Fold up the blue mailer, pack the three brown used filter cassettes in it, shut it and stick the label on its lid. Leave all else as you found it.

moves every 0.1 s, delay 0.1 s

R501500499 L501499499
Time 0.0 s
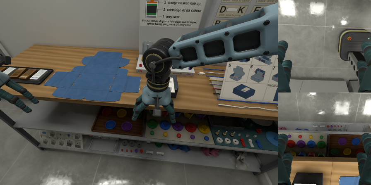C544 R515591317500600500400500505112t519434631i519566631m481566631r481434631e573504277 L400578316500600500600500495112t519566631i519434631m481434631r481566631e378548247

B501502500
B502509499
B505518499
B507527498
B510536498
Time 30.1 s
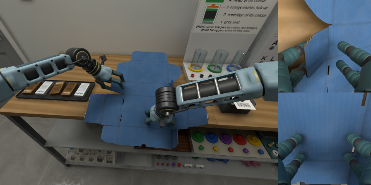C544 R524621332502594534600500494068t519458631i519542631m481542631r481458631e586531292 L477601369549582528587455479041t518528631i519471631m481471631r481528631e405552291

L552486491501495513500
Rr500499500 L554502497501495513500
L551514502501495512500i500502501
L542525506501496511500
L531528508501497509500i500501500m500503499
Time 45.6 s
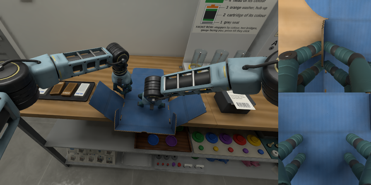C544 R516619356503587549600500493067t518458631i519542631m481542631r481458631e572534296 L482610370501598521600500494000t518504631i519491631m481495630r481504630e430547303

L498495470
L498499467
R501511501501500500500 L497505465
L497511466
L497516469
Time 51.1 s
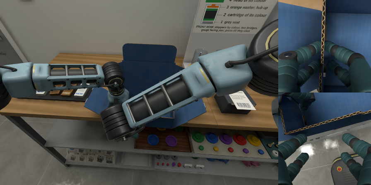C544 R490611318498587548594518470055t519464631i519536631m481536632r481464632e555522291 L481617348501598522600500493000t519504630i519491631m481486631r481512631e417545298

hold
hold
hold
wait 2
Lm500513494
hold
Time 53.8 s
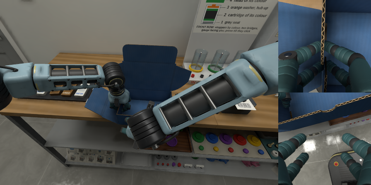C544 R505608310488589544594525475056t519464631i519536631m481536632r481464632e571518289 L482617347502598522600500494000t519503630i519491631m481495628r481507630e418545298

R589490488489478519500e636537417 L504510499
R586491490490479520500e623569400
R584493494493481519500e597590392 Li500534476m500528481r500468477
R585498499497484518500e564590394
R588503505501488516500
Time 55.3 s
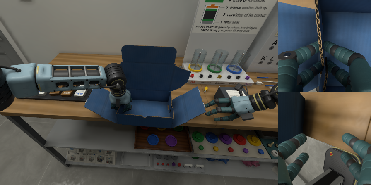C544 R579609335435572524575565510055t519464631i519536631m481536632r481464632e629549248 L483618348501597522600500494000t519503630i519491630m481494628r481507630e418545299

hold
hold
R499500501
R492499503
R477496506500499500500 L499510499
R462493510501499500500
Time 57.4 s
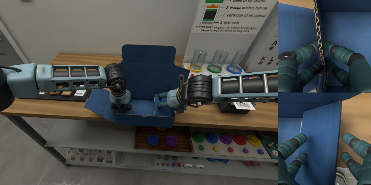C544 R534608344484584552598517503055t518464631i519536631m481536632r481460631e604529280 L483618348501597523600500493000t520503630i519491630m481494629r481507630e418546299

Rr500502500
R502504501r500504500
Rr500505500
Rr500506500
Rr500507500
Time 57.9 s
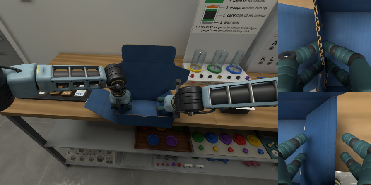C544 R535612344492582557599510499055t518464631i519536631m481536632r481459631e601533284 L483618348501597523600500493000t520503630i519491630m481494629r481507630e418546299

hold
Rr500508500
Rr500508499
R501501501t500505500i500495500m500495500r500501500 L499510499
R502502501500501498500r500499500 L499508499
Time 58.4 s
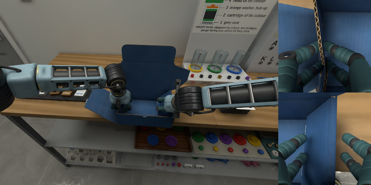C544 R535612344492582557599510499055t518465631i519535631m481536632r481462631e601533284 L483618348501597523600500493000t520503630i519491630m481494629r481507630e418546299

Rt500505500i500495500m500495500 L499506499
R502503501499501497500t500505500i500495500m500495500 L499505499
R502503501499502497500t500505500i500494500m500494500r500500499 L499503499
R503503500499502497500t500505500i500494500m500494500r500500499 L499502499
R503502500499502497500t500506500i500494500m500494500r500501500 L499501499
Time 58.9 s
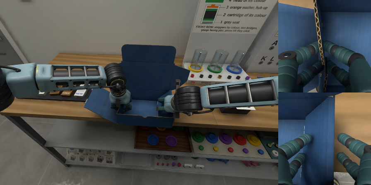C544 R536612344496582557600507497039t518473631i519528632m481528632r481459631e600533284 L483618348501598522600500493000t520503630i519491630m481494629r481507630e418545298

R503502500499501497500t500506500i500494500m500493500r500501501
R502502500499501497500t500500499i500494500m500494500
R502503500499501497500i500494499m500493499
R503503500499502498500t500498500i500494500m500493500
R503503499499502498500i500499500m500494500
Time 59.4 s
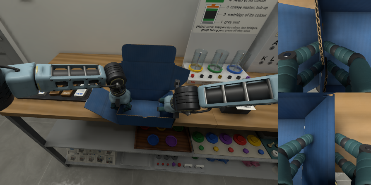C544 R537613344500583556600503495029t518475631i519520631m481520631r481458631e599532285 L483618347501598521600500493000t519503630i519491630m481494629r481507630e418545298

R502503499499502498500t500504500i500494498m500494498r500507500
R502503500499502497500t500515496i500480491m500482492r500523497
R502503500t500524491i500468483m500470483r500537491
Rt500524489i500469481m500469481r500536488
Rt500518491i500476485m500476485r500522492
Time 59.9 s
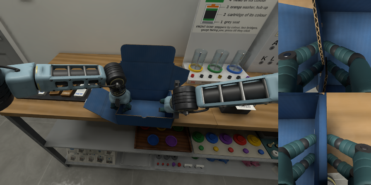C544 R538614344504584554600500493008t518483629i519507627m481507628r481480629e597532285 L482618347501598521600500494000t520503630i519491630m481494629r481507630e418545298

Rt500519492i500476486m500476486r500518491
R498499499500500500500t500520492m500475486r500518492
hold
hold
hold
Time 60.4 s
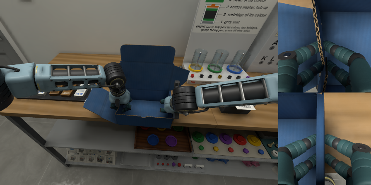C544 R538615344504584554600499493003t518486628i519505628m481505628r481485628e597532286 L482618347501598521600500494000t520503630i519491630m481494629r481507630e417545298

hold
Ri500475484r500519490
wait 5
R499498500t500510496i500487493m500487493r500510495
R500495500501499499500t500501500i500500499m500500499r500499500
R500489502502493493500t500498500i500502500m500502500r500498500
R500483504503485485500t500496500i500504500m500504500r500496500
R500479506503478479500t500488500i500516501m500517501r500488501
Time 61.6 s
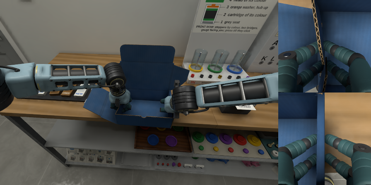C544 R538614344505583555600498495007t518484629i519507628m481507629r481483628e597532285 L482618347501598521600500494000t520503630i519491630m481494629r481507630e418545298

R499478507502475475500t500480502i500529502m500529502r500477503
R498483506501473473500t500485502i500531501m500524502r500476502
R496489504500473472500i500521500r500480500e485494505
R495496502498472472500i500505500r500486499
R494500501497473473500t500499500i500497500
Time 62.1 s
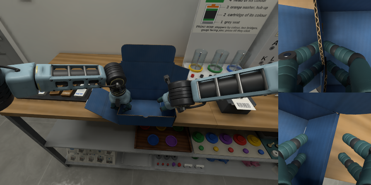C544 R538606347512579560590466526057t518466631i519538630m481533631r481457631e592525286 L483618347501598521600500494000t520503630i519491630m481494629r481507630e418545298

R496504500497477477500i500496501r500497500
R498508499498481482500r500501501e490503506
R499511498498487488500r500504501e498508505
R501512498498491493500r500505501e501513505
R501512499499495496500r500506501e502511504
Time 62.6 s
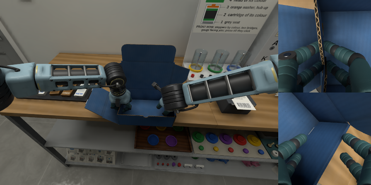C544 R536608347517576563564443552055t518465631i519536631m481535631r481451630e587525288 L483618347501598521600500494000t519503630i519491630m481494629r481507630e418545298

R502512499499497497500r500506501e500510504
R502513499499498498500i500496500r500506500
R503514500499498499500r500506500
R503513500i500491501r500505500
Ri500487501r500504500
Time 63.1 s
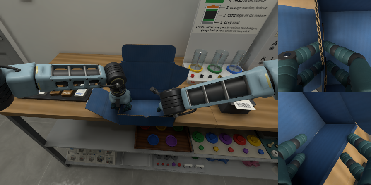C544 R536611348517575564558440555063t518465631i519544630m481535631r481458631e587528290 L483618348501598521600500494000t519503630i519491630m481494629r481507630e418545299

Ri500484501r500503500
R504510502i500481501
R504509502497500500500i500478501r500502501
Ri500476501
Ri500474500
Ri500472499
R504511502i500471499
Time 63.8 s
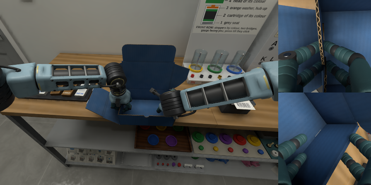C544 R536611348517574565557439555065t518465631i519546631m481535631r481459631e587529291 L483617348501598521600500494000t519503630i519491630m481494629r481507630e419546299

R504514502i500469498
R504515502i500467498
Ri500465497
Ri500463496
Ri500461496r500503500
Ri500459495
Ri500458494
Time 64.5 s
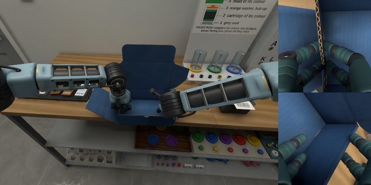C544 R536611348517573566557438554065t518465631i519546631m481535631r481459631e587529291 L483618348501598521600500494000t519503630i519491630m481494629r481507630e419546300

Ri500456493
R504516502i500455492
R504517502i500454491r500504500e503512503
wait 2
Ri500453490r500504501
hold
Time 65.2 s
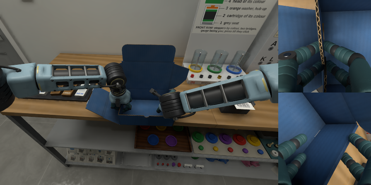C544 R536611348517573566557438553064t518465631i519545631m481535631r481459631e588531291 L483618348501598522600500494000t519503630i519491630m481494629r481507630e419546300

Ri500452489r500505501
hold
R504515502i500452488
R504512501494500499500
R505509501494500498500
R504507501494499497500i500452487r500506500
R505506501495499495500r500507500 L501503502
R505507500495499493500r500509500
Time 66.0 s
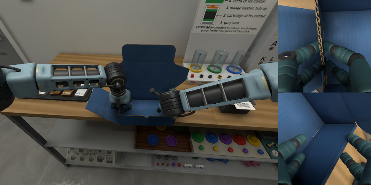C544 R537611348519573565557437553061t518465631i519541630m481535631r481456631e587530291 L483617348501598521600500494000t519503630i519491630m481494629r481507630e418546299

R505507499495499492500r500512500
R505509498495500491500i500460488r500514500
R506509498496499491500r500516500
R507508498496499490500i500461489r500517500
R507508499495499491500r500518499
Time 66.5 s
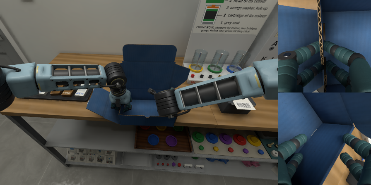C544 R537610348526571565551433554055t518465631i519536630m481535631r481453631e583529292 L483617348501598521600500494000t519503630i519491630m481494629r481507630e419545299

Rr500519499
Ri500462490r500520499
R504508498r500522498
Rr500523498
Rr500523498
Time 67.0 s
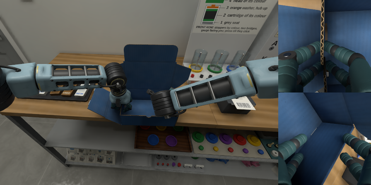C544 R538610348531570564547430553055t518465631i519536631m481535631r481454631e581529292 L483617347502598521600500493000t519503630i519491630m481494629r481507630e419545299

R504507498t500505500i500479497m500495500r500516499 Li500535476m500528480r500469478
R504501498i500494500r500515500
R504495499496498500500i500498500r500513500 L499503501
R504490502498501506500i500499500r500512500
R504487504501505514500t500502500i500496500m500497500r500503500 L499503500
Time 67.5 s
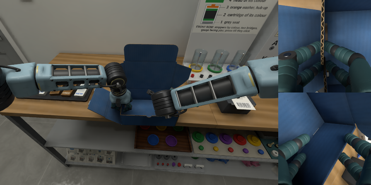C544 R538610347531571563547431555053t518469631i519539631m481531631r481459631e581528291 L483617347502598521600500493000t519503630i519491630m481495628r481507630e418545298

R505488505503510523500t500506499i500490499m500491499r500508499
R505491507505513529500t500507499i500489499m500489498r500510499 L500503499
R506495507505517531500t500506499i500489499m500490498r500512499
R506498505505521531500t500496501i500499501m500506501r500508500
R506499503505524530500t500494501i500502501r500506500
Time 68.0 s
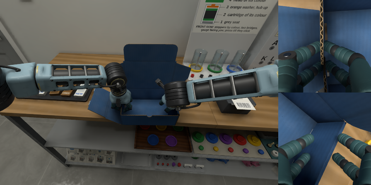C544 R539606350515576563578452540035t518476630i519527631m481521630r481468631e594530287 L483617347501598521600500494000t519503630i519491630m481495628r481507630e418545298

R506500502504526529500 L500503499
R505503503503526527500r500504500
R504506506502525527500e513515496
R503511509501521525500e509515498 L500503499
R502514512499517523500
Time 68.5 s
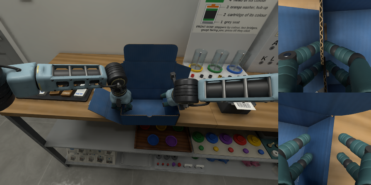C544 R541607352506579561599486508043t518470631i519530631m481529631r481471631e600536285 L484617347501598521600500494000t519503630i519491630m481495628r481507630e418545298

R501512509499511516500r500501500
R501508505499506509500
hold
Rr500500501
R500500500r500499500
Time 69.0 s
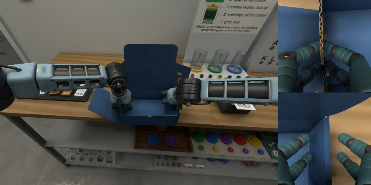C544 R541611354501580560600500498043t518470631i519530631m481530631r481471631e602539284 L484617347501598521600500494000t519503630i519491630m481495628r481507630e418545298

hold
R500500500t500505500i500495500m500495500r500501500
R500501501r500501500
R500502501t500505500i500495500m500495500
R500502502t500505500i500494500m500495500
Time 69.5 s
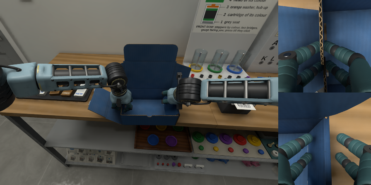C544 R541611355501580560600500498035t518474631i519526631m481526631r481470631e602539284 L484617347501598521600500494000t519503630i519491630m481495628r481507630e418545298

R500503502500499500500t500505500i500494500m500495500
R501503502t500505500i500494500m500495500
R501503502t500505500i500494500m500495500
R501503502t500505500i500494500m500495500
R501503502500499500500t500499500i500494500m500495500 Lt500478486i499535475m499528481r499469478
